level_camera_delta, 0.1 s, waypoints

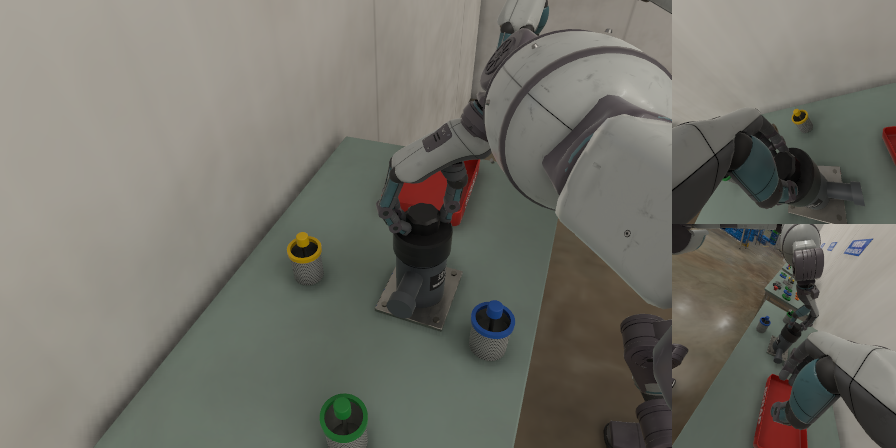R 300 403 848, 0 100 0, -57 0 -82, 40, tips 21 28 153, 30 88 155, 6 88 154. L 91 485 559, 1 100 2, 100 -1 8, 45, tips 21 -23 153, 30 -90 155, 6 -88 154. Camera 1448, -6 66 75, 100 9 0

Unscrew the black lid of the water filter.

R500500501500500500501t500500500i500500500m500501500 L501500501497395500486t505472494i500518496m501509498
